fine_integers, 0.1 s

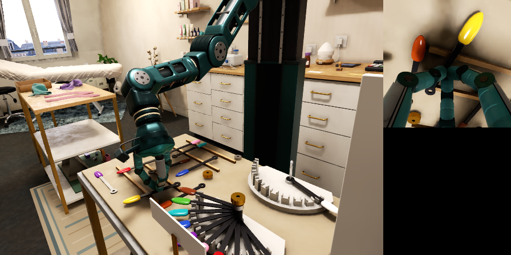R 611 17 40, 0 0 -100, -41 -91 0, 0, tips 0 -9 153, 7 4 152, -6 4 153. Base. Camera 942 424 377, -71 -61 -35, -63 77 -6
61133,1702,4022,30696,-6612,11,0,0,-902,15276,667,385,15198,-624,361,15279,0,0,0

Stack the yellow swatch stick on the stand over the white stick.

61098,1704,4979,30690,-6620,10,39,0,95,14750,-344,-214,14536,548,-366,14495,-3,0,1
